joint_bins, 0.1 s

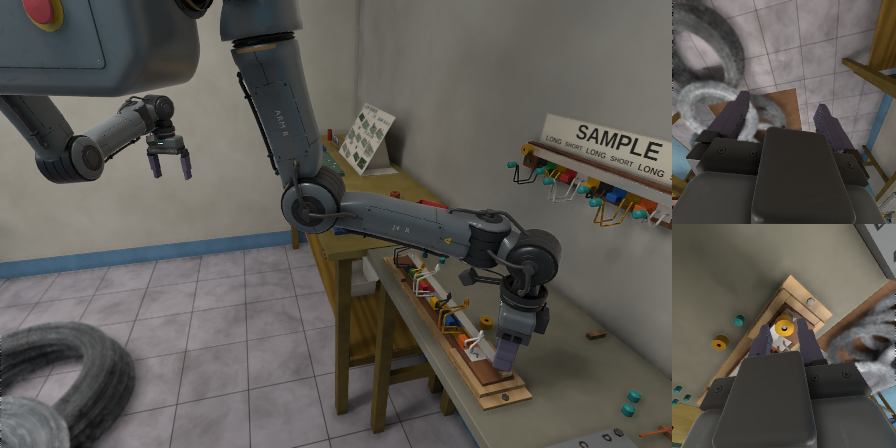R joints 1 8 91 78 24 -86 -7, 8 -674 883, 0 0 -100, -95 31 0, 38. L joints 14 -4 8 89 -24 -104 17, 505 239 1001, 0 0 -100, 0 -100 0, 94. Torso joints 637. Base. Camera -493 -440 1387, 88 13 -46, 15 -99 0

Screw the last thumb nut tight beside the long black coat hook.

126 127 129 129 111 128 108 103 128 128 128 128 128 128 128 255 128 128 128 128
